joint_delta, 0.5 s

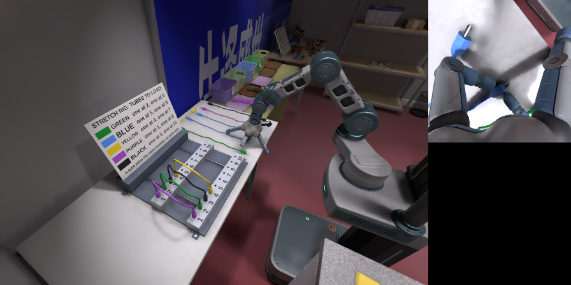R joints 66 -73 39 102 2 30 -78, 564 -117 791, 15 -2 -99, 13 99 0, 27, tips 0 -23 127, 124 0 138, 0 23 127, -124 0 138. Torso joints 559. Base. Camera 384 711 1515, 31 -69 -66, -91 -42 1

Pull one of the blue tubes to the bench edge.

R500500500501500499500485t500509500i500500501m500492500r500500500 B500500500
